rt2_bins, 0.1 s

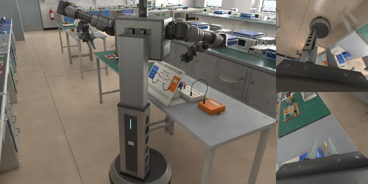R 629 -158 205, 55 50 -67, 63 -77 -5, 30. L 178 531 372, -11 -43 -90, 97 -26 1, 30. Base. Camera -1416 -629 838, 83 38 -42, 41 -91 -1

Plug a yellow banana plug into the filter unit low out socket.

0 133 133 112 126 126 134 185 128 128 128 128 128 128 186 128 128 128
